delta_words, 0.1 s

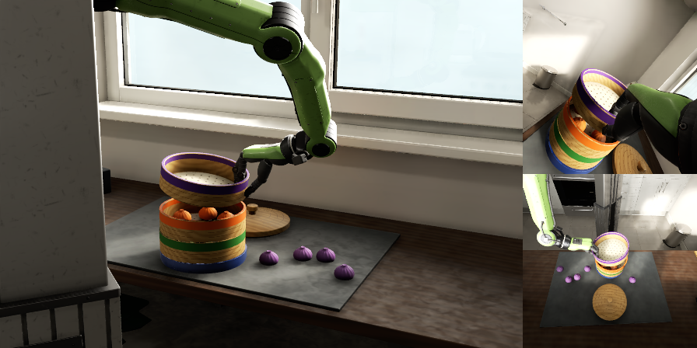R -36 481 1560, -37 91 17, -83 -41 37, 2, tips 15 36 125, 22 52 126, 4 55 125, -13 63 121. Camera 668, 0 28 96, 100 -1 0

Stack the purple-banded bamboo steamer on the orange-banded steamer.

R away 2 tipnear 1 cw 1 tipright 1 close 2t504517494i498491497m500496498r500499499
